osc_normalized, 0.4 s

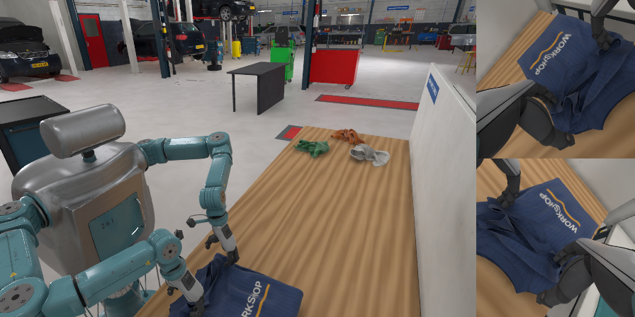R 496 -94 923, -42 -4 -91, 90 8 -42, 70, tips 15 5 125, 21 89 126, 4 90 125. L 494 96 923, -42 3 -91, -91 5 42, 70, tips 15 -4 124, 21 -89 125, 4 -89 125. Base. Camera 885 -444 1623, -43 78 -45, 88 47 -3

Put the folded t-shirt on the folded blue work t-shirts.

[-0.109, -0.002, -0.012, 0.000, 0.000, 0.000, -0.44, 0.000, 0.000, 0.000, 0.000, 0.000, 0.000, 0.000, 0.000, 0.000, -0.102, -0.002, -0.015, 0.000, 0.000, 0.000, -0.44, 0.000, 0.000, 0.000, 0.000, 0.000, 0.000, 0.000, 0.000, 0.000, 0.000, 0.000, 0.000]
